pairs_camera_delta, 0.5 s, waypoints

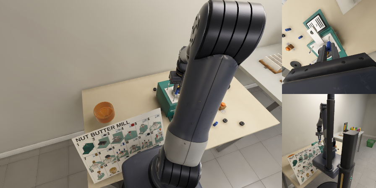R 197 -24 753, 0 61 80, -100 3 -2, 16. Base. Head -17 53. Camera 850, 0 -61 -80

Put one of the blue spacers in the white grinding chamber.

position x=+1 y=+10 z=+14 rotation rx=-0.1 ry=-0.3 rz=-0.4 grip=-5 | base forward=+0 left=+0 turn_left=+0.0
